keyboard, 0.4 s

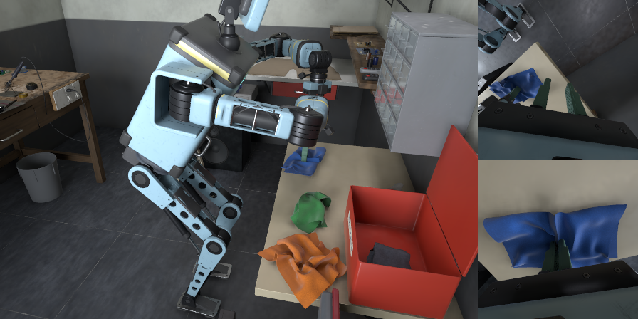R 256 657 1195, 0 100 1, -31 1 -95, 4. L 320 537 1388, -1 99 -11, 89 6 46, 30. Base. Camera 672, 0 49 87, 100 0 0

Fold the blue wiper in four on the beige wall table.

R> r45 s2
